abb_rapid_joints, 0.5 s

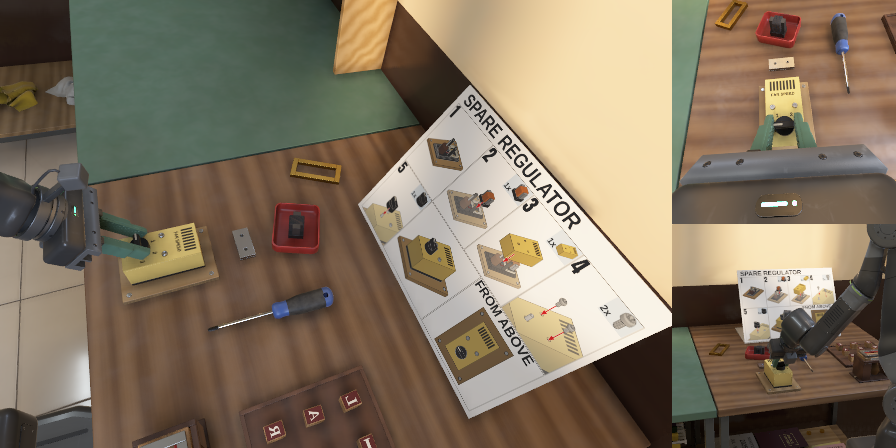R joints 37 19 125 -78 30 -63, 314 -344 822, 5 -64 -77, -100 -7 0, 28. Torso joints 274. Camera -70 -470 1363, 52 -27 -81, -30 -95 12
MoveAbsJ [36.9,19.0,125.1,-77.7,29.9,-62.6], vmax, fine, tool0;
g_MoveTo 27.9;
Set_torso [274.1];

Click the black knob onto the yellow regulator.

MoveAbsJ [37.7,20.2,125.6,-81.0,29.0,-59.5], vmax, fine, tool0;
g_MoveTo 0.3;
